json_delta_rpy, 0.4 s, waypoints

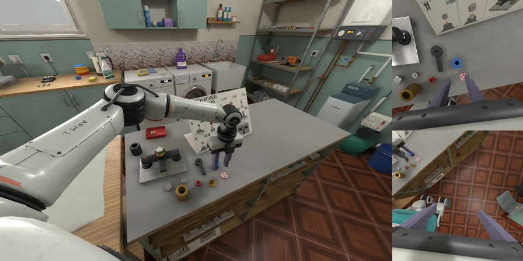R 290 -332 431, 0 0 -100, 0 -100 0, 128. L 529 71 76, -1 1 -100, 67 -75 -1, 45. Base. Head 22 38. Camera 150 33 559, 73 30 -61, 38 -93 0

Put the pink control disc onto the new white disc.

{"right": {"position": {"x": 0.0, "y": 0.1, "z": 0.1}, "rotation": {"roll": 0.1, "pitch": 0.0, "yaw": 0.0}}, "left": {"position": {"x": 3.9, "y": -26.1, "z": -46.5}, "rotation": {"roll": -0.4, "pitch": -0.2, "yaw": 0.5}}, "base": {"forward": -0.1, "left": 0.0, "turn_left": 0.0}, "head": {"pan": -0.1, "tilt": 0.0}}
